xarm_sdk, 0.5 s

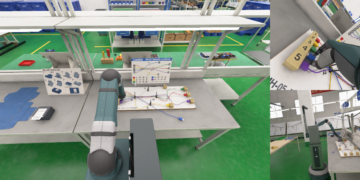R 48 -598 869, -3 -2 -100, -1 -100 2, 6, tips 17 34 124, 16 64 125, 7 45 62. Base. Head -92 46. Camera -62 92 1709, -2 -70 -72, -100 3 0
arm.set_servo_cartesian([48.1, -597.5, 868.8, 178.9, 1.5, -0.5])
arm.set_gripper_position(52)
arm.move_thumb(16.8, 33.8, 123.6)
arm.move_index(15.6, 63.8, 124.7)
arm.move_middle(6.8, 45.4, 62.3)
base.move(0.0, 0.0, 0.0)
head.move(-91.7, 45.7)

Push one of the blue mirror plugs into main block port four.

arm.set_servo_cartesian([56.3, -597.5, 868.7, 178.9, 1.4, 0.3])
arm.set_gripper_position(0)
arm.move_thumb(19.7, 66.7, 107.7)
arm.move_index(21.2, 29.8, 108.5)
arm.move_middle(6.8, 45.5, 62.2)
base.move(0.1, 0.0, 0.0)
head.move(-91.5, 45.7)
